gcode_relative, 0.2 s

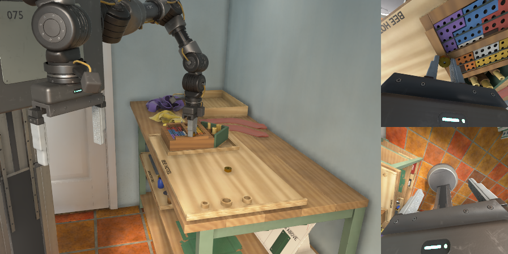R 367 -122 348, 0 0 -100, 0 -100 0, 110. L 128 640 102, 0 0 -100, -20 98 0, 27. Base. Camera 858 -491 593, -52 79 -33, 83 56 3

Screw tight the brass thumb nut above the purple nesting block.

T2 G91 G1 X0.0 Y0.0 Z0.0 A0.0 B0.0 C-9.2 S0.0
